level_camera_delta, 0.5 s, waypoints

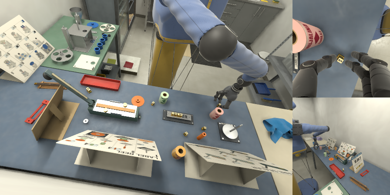R 648 788 528, 0 100 0, -1 0 100, 34, tips 0 -26 177, 15 39 178, -15 22 178. Base. Camera 825, 9 82 57, 99 -11 0

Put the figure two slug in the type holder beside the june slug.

R499501499500500500493t500505500i500501499m500496500 B500500500
